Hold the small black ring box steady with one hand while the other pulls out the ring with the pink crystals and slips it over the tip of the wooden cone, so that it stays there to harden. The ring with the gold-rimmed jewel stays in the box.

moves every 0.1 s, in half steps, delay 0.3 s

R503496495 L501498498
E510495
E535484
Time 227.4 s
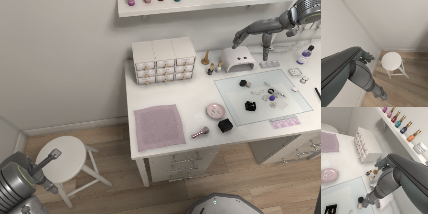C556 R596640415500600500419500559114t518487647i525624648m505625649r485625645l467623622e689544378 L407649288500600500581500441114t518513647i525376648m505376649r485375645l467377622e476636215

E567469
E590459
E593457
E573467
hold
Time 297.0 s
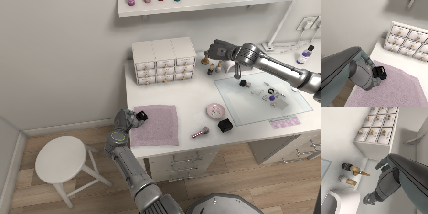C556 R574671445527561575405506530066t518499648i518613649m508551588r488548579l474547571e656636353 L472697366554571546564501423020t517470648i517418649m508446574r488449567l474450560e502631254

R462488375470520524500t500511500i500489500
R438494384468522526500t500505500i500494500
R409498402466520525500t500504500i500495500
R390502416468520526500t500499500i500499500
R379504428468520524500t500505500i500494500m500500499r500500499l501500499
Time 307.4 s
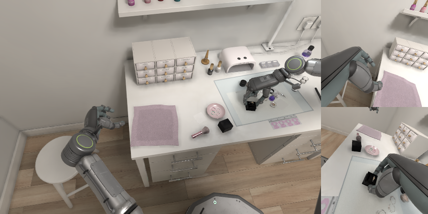C556 R613699388495597478401498513021t517529647i518582649m508553574r488551567l474550560e694612346 L454667350554571546564501423037t518483648i518407649m508448588r488452579l475454571e495637240

Rt500508499i501492499
Rt500500501i500499500
Rt500499500i500501500
hold
Rt500500499i500501499
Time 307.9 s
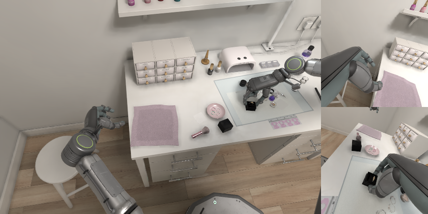C556 R613700388496597478401499513022t517528648i518582649m508553574r488551566l474550560e694612346 L454667350554571546564501423037t518483648i518407649m508448588r488452579l475454571e495637240

Rt500499500i500501500
Rt500495500i500505500m500500501r500500501l500500501
Rt500491500i500509500m500499506r500499502l500499502
Rt501492500i500508500m500498509r500497507l501498506
Rt501496500m500498509r500498504l501498504
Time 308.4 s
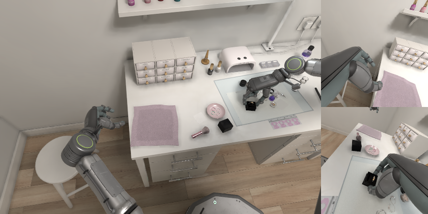C556 R613700388496597478401499513026t517525648i518586649m508553575r488551567l474550560e694612346 L454667350554571546564501423037t518483648i518407649m508448588r488452579l475454571e495637240

Rm500500507r500497505l501498507
Rm500500505r500498504
R500492498l501499504
R500480498r500500502
R500458498r500501502l500500501
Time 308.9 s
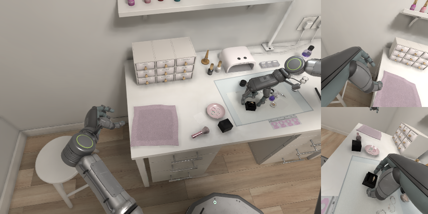C556 R613700388496597478401499513036t518518648i518593649m508552587r488547574l474546569e694612346 L454667350554571546564501423037t518483648i518407649m508448588r488452579l475454571e495637240

R500432498
R500406498r500501502
R500384498
R501376496
R501380496
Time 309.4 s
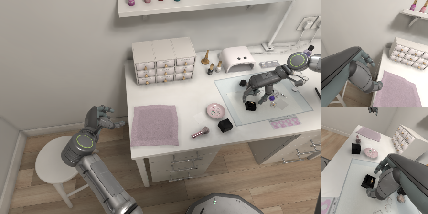C556 R613690388496597478401499513036t518518648i518593649m508551588r488548578l474546571e698603349 L454667350554571546564501423037t518483648i518407649m508448588r488452579l475454571e495637240

R499400496
R499426496
R499452496
hold
hold
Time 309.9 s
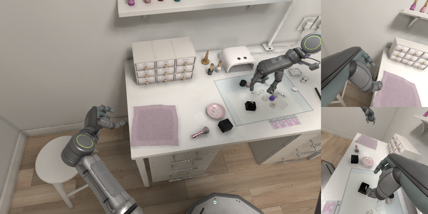C556 R613669388496598478401499513036t518518648i518593649m508551588r488548578l474546571e703576360 L454667350554571546564501423037t518483648i518407649m508448588r488452579l475454571e495637240

hold
hold
hold
hold
hold
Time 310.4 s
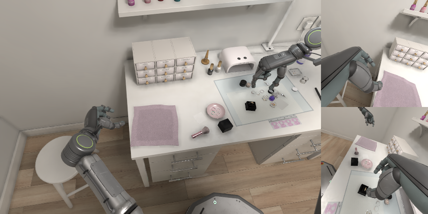C556 R613666388496597478401499513036t518518648i518593649m508551588r488548578l474546571e703571362 L454667350554571546564501423037t518483648i518407649m508448588r488452579l475454571e495637240

hold
hold
hold
hold
hold
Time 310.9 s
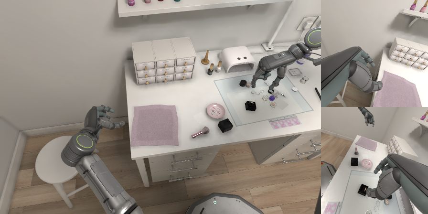C556 R613666388496597478401499513036t518518648i518593649m508551588r488548578l474546571e703571362 L454667350554571546564501423037t518483648i518407649m508448588r488452579l475454571e495637240

done
